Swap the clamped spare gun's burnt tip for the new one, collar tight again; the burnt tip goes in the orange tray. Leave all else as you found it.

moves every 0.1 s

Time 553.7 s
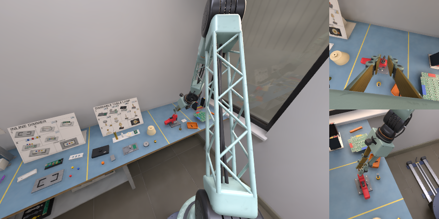C536 R530662475470581550586500552028e551487381

R511498480
R516504471500501500500
R519510464500502500540
R518521464499502500540
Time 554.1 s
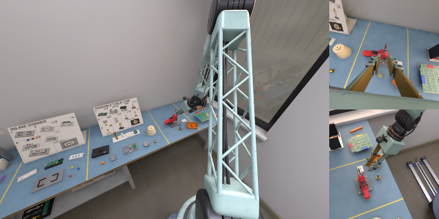C536 R537664462471580552587499550029e555485378

R515531469499502500540
R510538479499502500540
R506536486499502500535
R504530492
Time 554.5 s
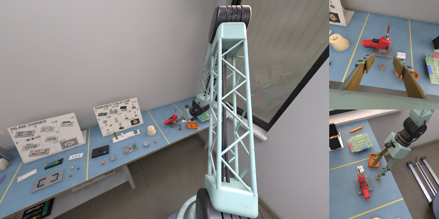C536 R541678454472581552588500548080e561493385

R503523494499501499500
R502516495
R501510497
R501506498
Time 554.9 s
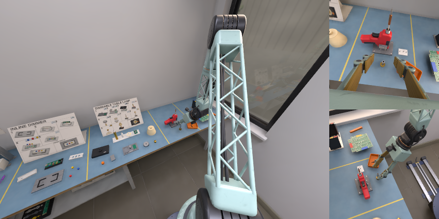C536 R542684453473581552588500547080e562499390

R500503499
hold
hold
hold
R500508500500501500460
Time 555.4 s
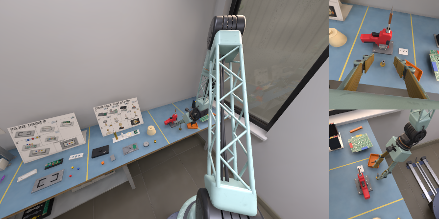C536 R542685453473581552588500547080e562500390

R500516500500501500460
R500520501500500500460
R500518500500500500460
R500516500500500500471
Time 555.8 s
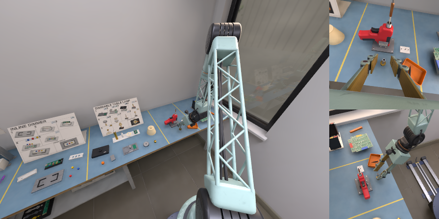C536 R542691453473581552588500547052e562506395

R500514500
R501511500
R501509500
R500506500
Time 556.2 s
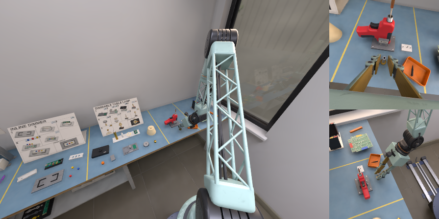C536 R542697453473581552588500547030e563511398

hold
hold
R500500500500500500470
hold
